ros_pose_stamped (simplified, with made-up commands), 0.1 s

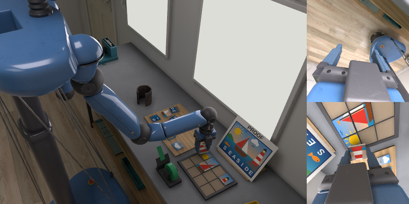R 547 -381 57, 0 0 -100, -95 30 0, 49. L 173 561 -4, 0 1 -100, 26 -97 -1, 94. Base. Camera -151 -965 1092, 43 63 -64, 83 -56 1
right_pose: {position: {x: 0.5466, y: -0.3815, z: 0.0574}, orientation: {x: -0.591, y: 0.807, z: 0.000, w: 0.002}}
right_gripper: {position: 0.0495}
left_pose: {position: {x: 0.1726, y: 0.5613, z: -0.0043}, orientation: {x: -0.992, y: -0.130, z: -0.001, w: 0.003}}
left_gripper: {position: 0.0940}
base: {forward: 0.0000, left: 0.0000, turn_left: 0.000}

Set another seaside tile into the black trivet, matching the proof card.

right_pose: {position: {x: 0.5316, y: -0.4217, z: 0.0568}, orientation: {x: -0.477, y: 0.879, z: 0.000, w: 0.002}}
right_gripper: {position: 0.0468}
base: {forward: 0.0000, left: -0.0001, turn_left: 0.000}
